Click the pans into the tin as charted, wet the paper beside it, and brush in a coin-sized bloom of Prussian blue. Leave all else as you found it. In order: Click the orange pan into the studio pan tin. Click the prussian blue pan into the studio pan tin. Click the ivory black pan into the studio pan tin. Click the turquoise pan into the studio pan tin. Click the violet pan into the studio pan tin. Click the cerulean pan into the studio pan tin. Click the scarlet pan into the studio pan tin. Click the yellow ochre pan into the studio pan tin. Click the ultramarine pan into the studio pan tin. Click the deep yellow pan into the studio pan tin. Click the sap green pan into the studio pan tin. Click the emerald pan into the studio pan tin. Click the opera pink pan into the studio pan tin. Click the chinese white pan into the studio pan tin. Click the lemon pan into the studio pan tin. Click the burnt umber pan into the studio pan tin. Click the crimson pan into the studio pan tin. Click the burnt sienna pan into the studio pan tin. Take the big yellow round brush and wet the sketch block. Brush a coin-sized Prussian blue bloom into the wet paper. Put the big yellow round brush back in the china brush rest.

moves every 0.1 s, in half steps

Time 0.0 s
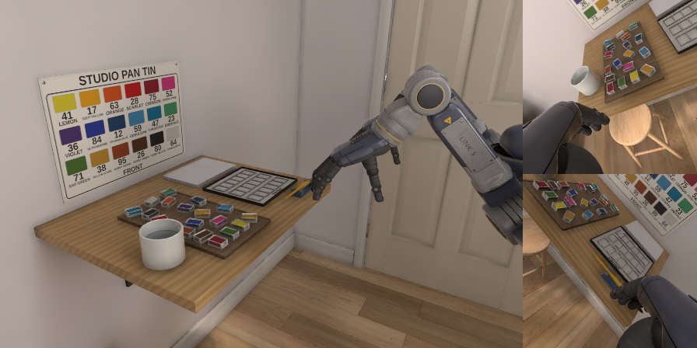C522 R576590500500600500403500524096t515488623i521606624m504606625r487607622l472604602e659588511 L543582427500600500597500476096t515512623i521394624m504394625r487393622l472396602e620586413

R501498499 L503498497
hold
Li501500500r500511501l500502501
L500500497i502500500m501500500r500542494l502524507
Li502500500m502500500r502564467l506554496
Lr503551448l507561468
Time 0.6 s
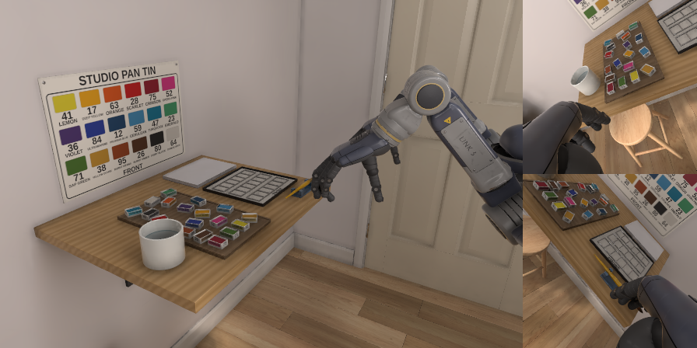C522 R576590500500600500403500524096t515488623i521606624m504606625r487607622l472604602e659587511 L543582427500600500597500476096t515512623i523395624m505394625r488437614l474423609e620586413

Lr502524456l504538454
Lr501504479l502511463
Ll500500484
Lr500499495l501500494
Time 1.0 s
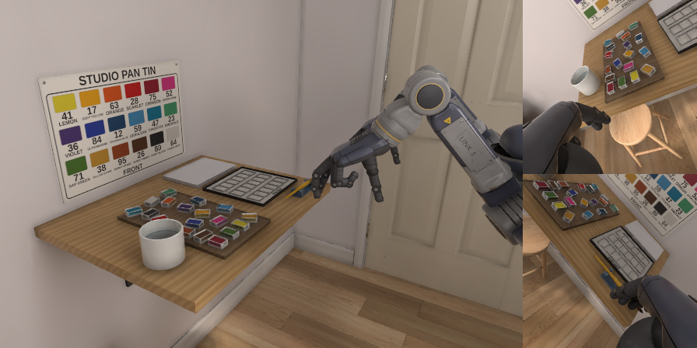C522 R576590500500600500403500524096t515488623i521606624m504606625r487607622l472604602e659587511 L543582427500600500597500476096t515512623i523394624m506394625r490461570l479461562e620586413

R501496496 L503496497
R501490496e500492500 L503490497e500492500
R503480497e501484499 L501480499e500482500
R501472499e501474499 L501472499e500472500
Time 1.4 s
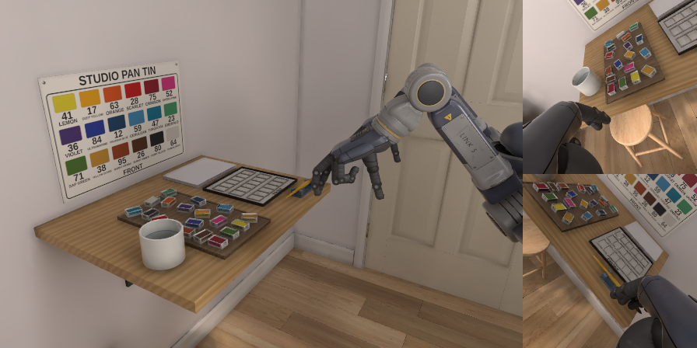C522 R576588500500600500403500524096t515488623i521606624m504606625r487607622l472604602e659585511 L543580427500600500597500476096t515512623i523394624m506394625r490460566l479461559e620584413

R501464499e501468499 L501466496e500466500
R503456497e500460500 L503458497e500458500
R501448496e499454501 L501448499e499452501
R500446497e496452502 L501446499e496452502
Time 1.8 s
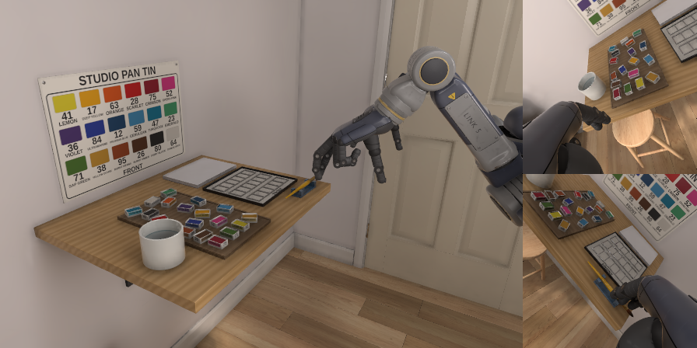C522 R576579500500600500403500524096t515488623i521606624m504606625r487607622l472604602e659576511 L543571427500600500597500476096t515512623i523394624m506394625r490460566l479461559e620575413

R501450499e497454500 L501450496e497454500
R503456497e501458499 L501456496e500456500
R503456497e501458499 L503456497e500456500
R503454497e500458500 L501454499e500456500
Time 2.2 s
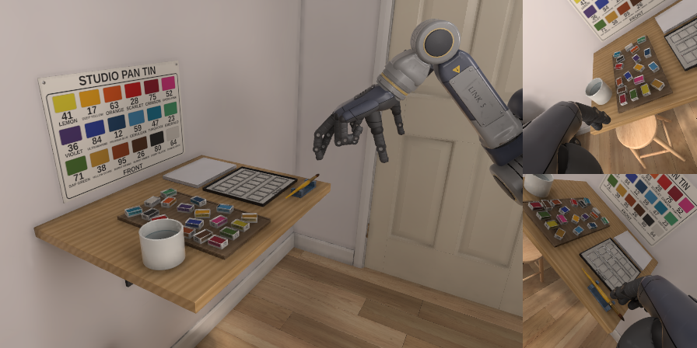C522 R576568500500600500403500524096t515488623i521606624m504606625r487607622l472604602e659566512 L543561427500600500597500476096t515512623i523394624m506394625r490460566l479461559e620565413

R503454497e500458500 L501454499e500456500
R500454497e500458500 L503456497e500458500
R500454497e500456500 L503456497e500458500
R503454497e500456500 L503454497e500456500
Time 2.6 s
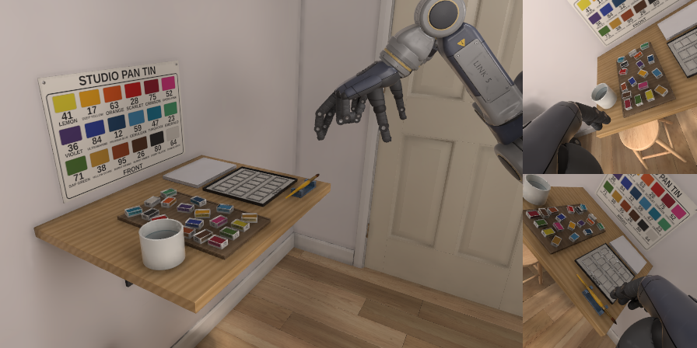C522 R576558500500600500403500524096t515488623i521606624m504606625r487607622l472604602e659556512 L543551427500600500597500476096t515512623i523394624m506394625r490460566l479461559e620555413

R503460497e501464499 L501460499e500462500
R503460497e500464500 L501460499e500462500
R500464497e500466500 L501464496e500464500
R500460497e500464500 L501462496e500464500
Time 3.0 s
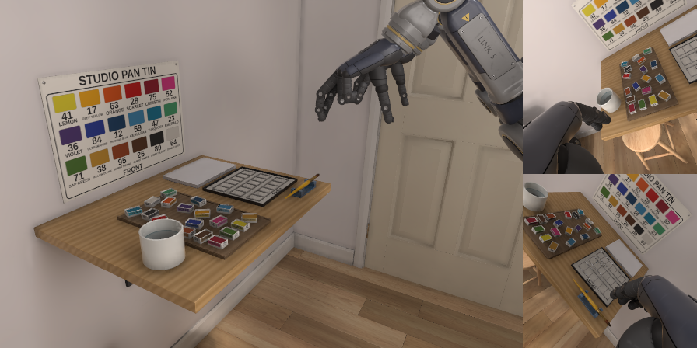C522 R576550500500600500403500524096t515488623i521606624m504606625r487607622l472604602e659548512 L543542427500600500597500476096t515512623i523394624m506394625r490460566l479461559e620547413

R503456497e500460500 L503458497e500460500
R503460497e501462499 L503460497e500460500
R503458497e501460499 L503458497e500458500
R503454497e500458500 L500454497e500456500
